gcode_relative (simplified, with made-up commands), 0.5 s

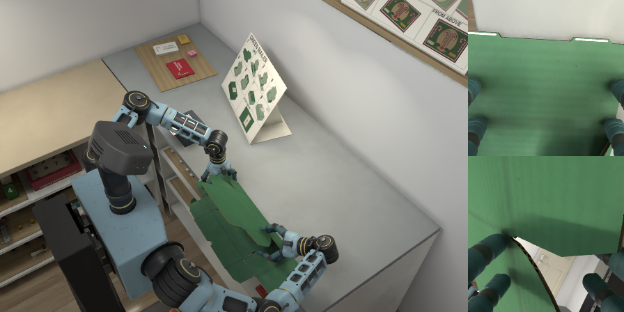R 436 -118 68, -45 79 -41, -63 -61 -47, 61, tips 19 -38 132, 19 40 131, -19 40 131, -19 -39 131. L 471 225 15, 0 0 -100, 100 -2 0, 102, tips 18 59 131, 19 -59 131, -19 -59 131, -19 59 131. Base. Camera -97 -772 1394, 37 57 -73, 83 -56 -2

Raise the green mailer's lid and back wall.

T1 G91 G1 X14.5 Y6.8 Z64.0 A6.5 B23.8 C-19.2 S62.5
T1 M100 (thumb) -0.6 -2.4 -0.7
T2 G91 G1 X0.0 Y0.0 Z0.0 A0.0 B0.0 C0.0 S86.9
T2 M100 (ring) 0.0 1.0 0.6
